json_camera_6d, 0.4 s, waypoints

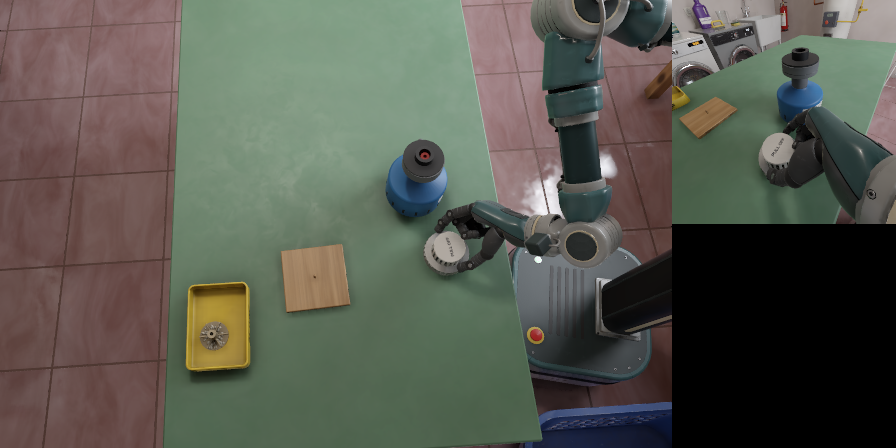R 199 38 921, -58 53 62, -43 -85 32, 40, tips 15 9 124, 15 84 125, 6 43 74, -10 40 66, -21 39 60. Base. Camera 915, 0 -35 -94
{"arm": {"position": [0.199, 0.038, 0.921], "rotation": [-0.694, 0.076, -0.716, -0.425, -0.846, 0.322], "gripper": 0.040, "thumb": [0.015, 0.009, 0.124], "index": [0.015, 0.084, 0.125], "middle": [0.006, 0.043, 0.074], "ring": [-0.010, 0.040, 0.066], "little": [-0.021, 0.039, 0.060]}, "base": [0.000, 0.000, 0.000]}

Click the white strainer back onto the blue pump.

{"arm": {"position": [0.198, 0.038, 0.923], "rotation": [-0.695, 0.066, -0.716, -0.415, -0.850, 0.324], "gripper": 0.017, "thumb": [0.016, 0.029, 0.122], "index": [0.017, 0.063, 0.123], "middle": [0.006, 0.043, 0.071], "ring": [-0.010, 0.040, 0.063], "little": [-0.021, 0.039, 0.058]}, "base": [0.000, 0.000, 0.001]}
